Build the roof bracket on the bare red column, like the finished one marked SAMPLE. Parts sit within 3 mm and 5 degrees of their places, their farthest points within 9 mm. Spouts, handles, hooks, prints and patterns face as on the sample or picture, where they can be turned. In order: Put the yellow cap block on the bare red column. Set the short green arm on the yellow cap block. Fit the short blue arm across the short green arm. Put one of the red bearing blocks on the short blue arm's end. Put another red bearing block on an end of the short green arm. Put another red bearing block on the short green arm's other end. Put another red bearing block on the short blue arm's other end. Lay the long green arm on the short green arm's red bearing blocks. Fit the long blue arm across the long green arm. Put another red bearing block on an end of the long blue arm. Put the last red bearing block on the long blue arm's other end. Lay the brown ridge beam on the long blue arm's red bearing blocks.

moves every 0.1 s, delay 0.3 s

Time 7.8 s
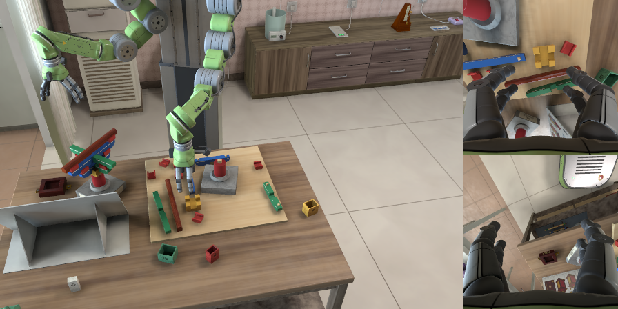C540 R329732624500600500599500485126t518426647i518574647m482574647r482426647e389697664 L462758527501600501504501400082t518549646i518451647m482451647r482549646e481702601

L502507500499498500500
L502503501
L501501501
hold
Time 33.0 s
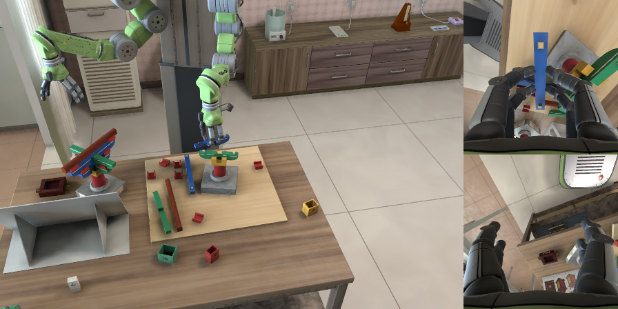C540 R329732624500600500599500485126t518426647i518574647m482574647r482426647e389697664 L482748576500600500547500412013t519514646i518485646m482485646r482514646e493709649

L504500484500482500500
L505500487500482500500
L506500490500483499500
L506500493500483499500
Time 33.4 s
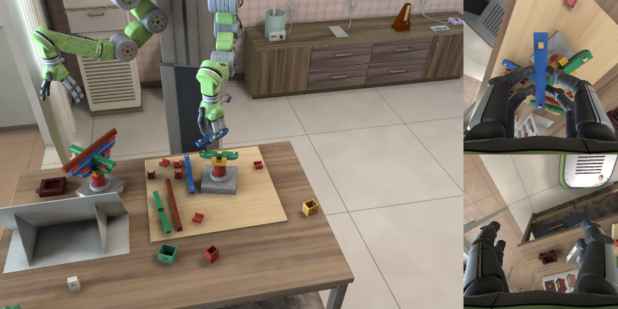C540 R329732624500600500599500485126t518426647i518574647m482574647r482426647e389697664 L483738568500600500569500427013t519514646i518485646m482485646r482514646e492703639

L506501494499482500500
L507500493499482500500
L507501494500482500500
L507503494500482500500
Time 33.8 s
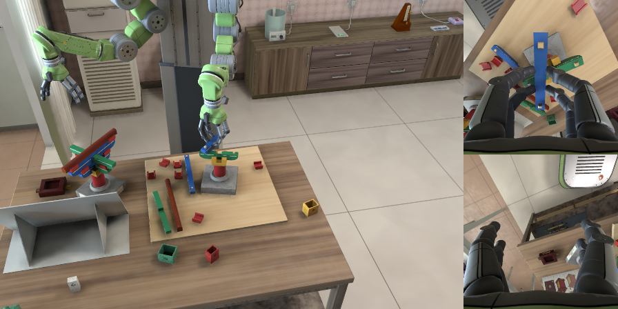C540 R329732624500600500599500485126t518426647i518574647m482574647r482426647e389697664 L485738562501600501586500449013t519514646i518485646m482485646r482514646e492703634

L506504495499484500500
L505506496499486500500
L504508497500491500500
L502508499500495500500
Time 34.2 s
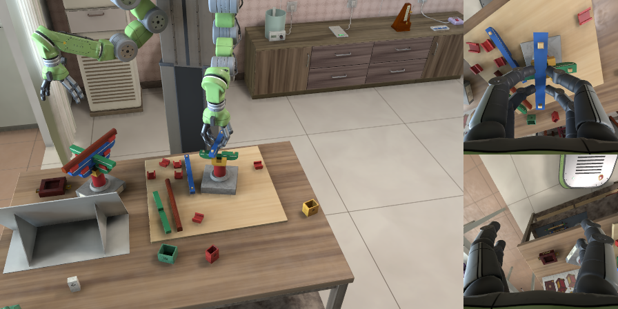C540 R329732624500600500599500485126t518426647i518574647m482574647r482426647e389697664 L488739559500600501597500474013t519514646i518485646m482485646r482514646e493704631

L501506500
L501503501
hold
hold
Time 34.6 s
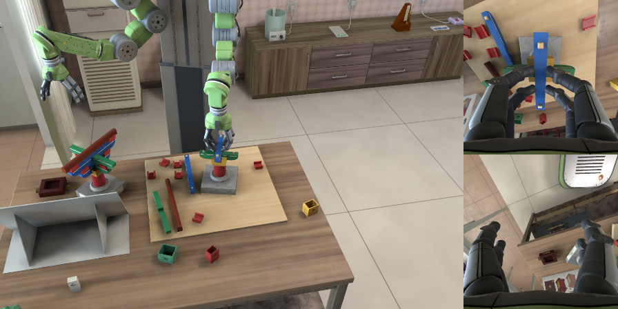C540 R329732624500600500599500485126t518426647i518574647m482574647r482426647e389697664 L490743557500600501599500489013t519514646i518485646m482485646r482514646e493707629

hold
L500503501
L499506501
L499509501
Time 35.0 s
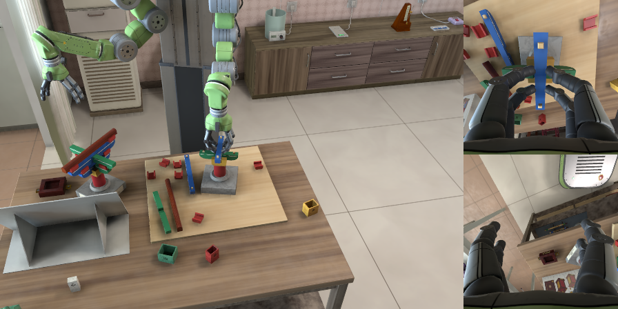C540 R329732624500600500599500485126t518426647i518574647m482574647r482426647e389697664 L490744557500600500599500490013t519514646i518485646m482485646r482514646e493708629

L500510501e500504502
L500510501e500503503
L500511501e500503502
L501511502e500503503
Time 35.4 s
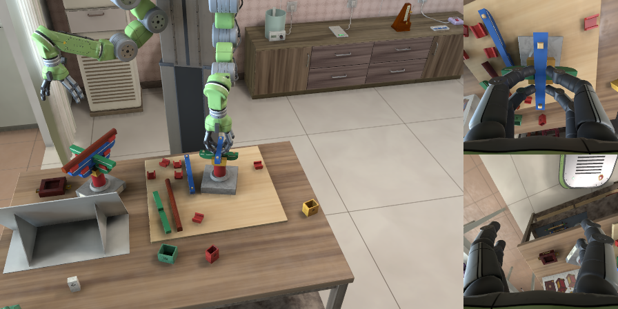C540 R329732624500600500599500485126t518426647i518574647m482574647r482426647e389697664 L490745557501600500599499490013t519514646i518485646m482485646r482514646e493710629

L501513502t499484493i500525488m500524489r500478490e500504503
L500512501t499483492i500526487r500477489e500504503
L500511502m500525488
L500510502t500483492i500525488r500475488
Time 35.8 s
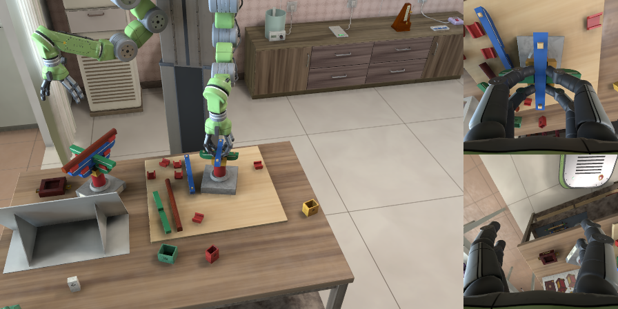C540 R329732624500600500599500485126t518426647i518574647m482574647r482426647e389697664 L490748557501600500599499490013t519513646i518485646m482485646r482514646e493710630

Lt500482492i500526488m500526488
L500506502501500500500i500527487m500527487r500473487
L500503502t500481491m500527486r500473486
L500502502
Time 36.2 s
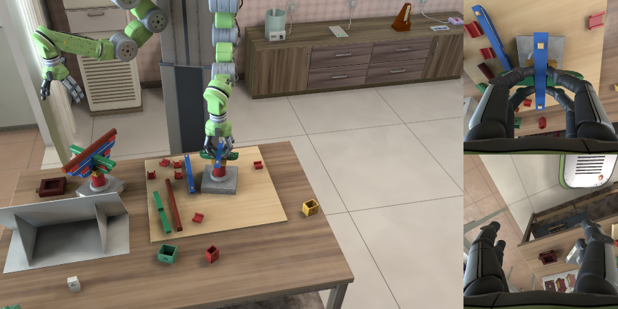C540 R329732624500600500599500485126t518426647i518574647m482574647r482426647e389697664 L490750557501600499599499490013t518514646i518485645m482485646r482514646e493711630

L500502502
hold
hold
L500501502t500490496i500514494m500514494r500486494
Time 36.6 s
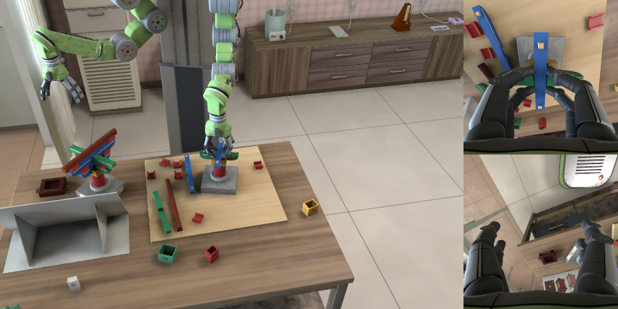C540 R329732624500600500599500485126t518426647i518574647m482574647r482426647e389697664 L490750557501600500599499490013t519514646i518485646m482485646r482514646e493710631

Lt500499500i500501500m500501500r500499500
Lt500501500i500499500m500499500r500501500
L500500502t500502500i500499500m500499500r500501500
L499494501i500498500m500498500r500501500
L496487501500499500500t500502500i500498500m500498500r500502500
L484481502500498500500t500509500i500492500m500492500r500509500
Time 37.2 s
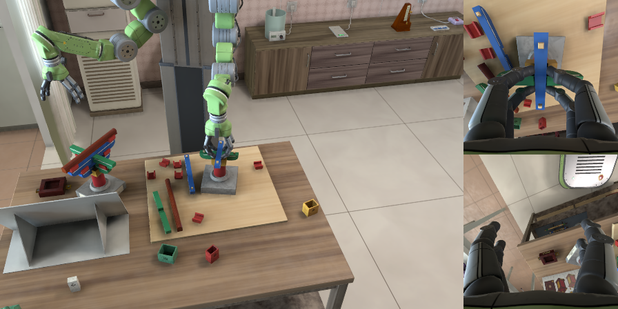C540 R329732624500600500599500485126t518426647i518574647m482574647r482426647e389697664 L490750557501600500599499490016t519516646i518483646m482484646r482516646e493710631

L470480503500496500500t500514500i500486500m500486500r500515500
L458487502500495500500t500518500i500482500m500482500r500518500
L450497502500494500500t500513500m500486500r500514500
L450506503500494501500t500508500m500491500
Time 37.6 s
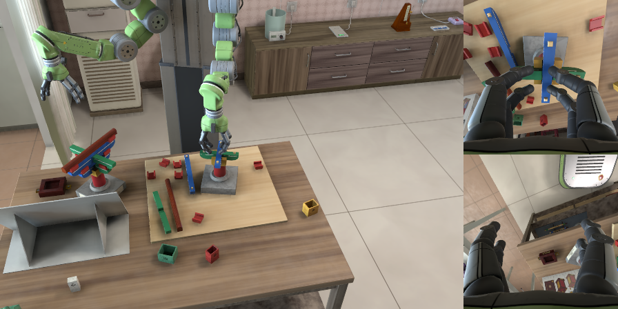C540 R329732624500600500599500485126t518426647i518574647m482574647r482426647e389697664 L484744558501600500600499492027t519522646i518479646m482479646r482521646e492708630

L452512503500494501500
L455521502500495501500
L459528502500495501500
L460531503500495501500
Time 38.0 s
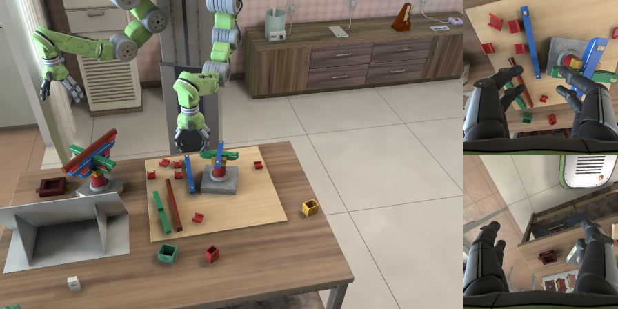C540 R329732624500600500599500485126t518426647i518574647m482574647r482426647e389697664 L463744559501600500600499501058t519537646i518463646m482463646r482537646e486707627

L461532503499495501500
L461533502499495501500
L461532502499495501500
L464529502499496502500
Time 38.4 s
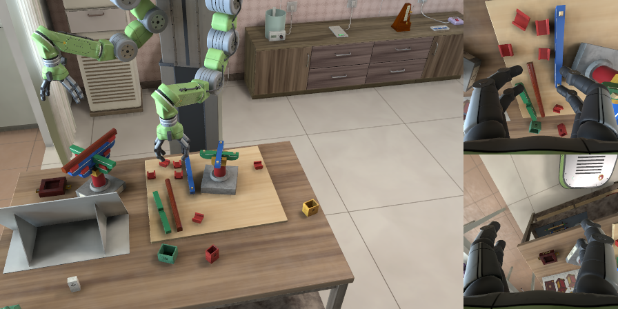C540 R329732624500600500599500485126t518426647i518574647m482574647r482426647e389697664 L444756559501600501600498509059t519538646i518463646m482462646r482537646e479714625

L470524502499496502500
L480516501
L489510500499499501500
L496505500
